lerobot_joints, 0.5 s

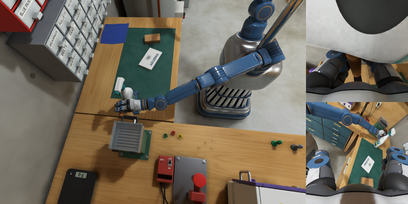R joints -7 14 -4 85 45 83 -31, 446 -52 1200, -3 89 -45, 89 23 40, 115, tips 0 -72 116, 15 70 117, -15 70 117. L joints 27 70 -7 23 117 18 -130, 798 545 986, 97 23 -2, -2 0 -100, 3, tips 0 13 116, 16 -11 120, -15 -14 121. Torso joints 70. Camera 515 808 1762, 13 -37 -92, -99 -12 -9
{"right_j1.pos": -7.4, "right_j2.pos": 14.0, "right_j3.pos": -3.5, "right_j4.pos": 85.1, "right_j5.pos": 44.7, "right_j6.pos": 82.7, "right_j7.pos": -31.1, "right_grip.pos": 100, "right_thumb_x.pos": 0.0, "right_thumb_y.pos": -71.6, "right_thumb_z.pos": 115.8, "right_index_x.pos": 15.3, "right_index_y.pos": 70.4, "right_index_z.pos": 117.4, "right_middle_x.pos": -15.3, "right_middle_y.pos": 70.4, "right_middle_z.pos": 117.4, "left_j1.pos": 27.4, "left_j2.pos": 70.3, "left_j3.pos": -6.7, "left_j4.pos": 22.8, "left_j5.pos": 116.9, "left_j6.pos": 18.0, "left_j7.pos": -130.5, "left_grip.pos": 3, "left_thumb_x.pos": 0.0, "left_thumb_y.pos": 13.4, "left_thumb_z.pos": 115.9, "left_index_x.pos": 15.5, "left_index_y.pos": -11.0, "left_index_z.pos": 119.8, "left_middle_x.pos": -14.8, "left_middle_y.pos": -13.8, "left_middle_z.pos": 121.3, "t1.pos": 69.9}

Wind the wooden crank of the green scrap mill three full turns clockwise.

{"right_j1.pos": -7.4, "right_j2.pos": 13.9, "right_j3.pos": -3.5, "right_j4.pos": 85.1, "right_j5.pos": 44.7, "right_j6.pos": 82.7, "right_j7.pos": -31.1, "right_grip.pos": 100, "right_thumb_x.pos": 0.0, "right_thumb_y.pos": -71.6, "right_thumb_z.pos": 115.8, "right_index_x.pos": 15.3, "right_index_y.pos": 70.4, "right_index_z.pos": 117.4, "right_middle_x.pos": -15.3, "right_middle_y.pos": 70.4, "right_middle_z.pos": 117.4, "left_j1.pos": 26.0, "left_j2.pos": 65.7, "left_j3.pos": -19.9, "left_j4.pos": 34.3, "left_j5.pos": 89.6, "left_j6.pos": 22.0, "left_j7.pos": -99.7, "left_grip.pos": 0, "left_thumb_x.pos": 0.0, "left_thumb_y.pos": 13.9, "left_thumb_z.pos": 116.0, "left_index_x.pos": 15.4, "left_index_y.pos": -10.7, "left_index_z.pos": 119.3, "left_middle_x.pos": -14.8, "left_middle_y.pos": -7.5, "left_middle_z.pos": 118.2, "t1.pos": 69.9}
